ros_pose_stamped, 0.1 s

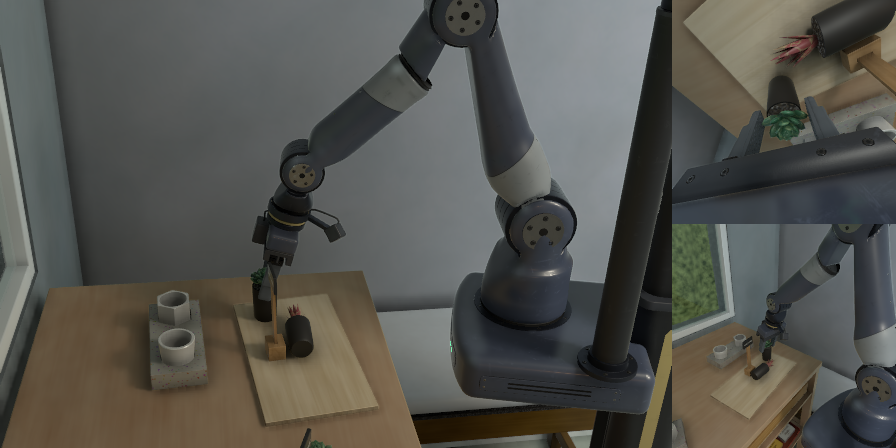R 493 69 936, 27 4 -96, -17 99 0, 53. Camera 221 1263 1682, 11 -88 -46, -99 -14 2
pose: {position: {x: 0.4926, y: 0.0695, z: 0.9362}, orientation: {x: -0.084, y: 0.987, z: 0.010, w: 0.137}}
gripper: {position: 0.0529}

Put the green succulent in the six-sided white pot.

pose: {position: {x: 0.4935, y: 0.0689, z: 0.9369}, orientation: {x: -0.084, y: 0.987, z: 0.009, w: 0.136}}
gripper: {position: 0.0499}
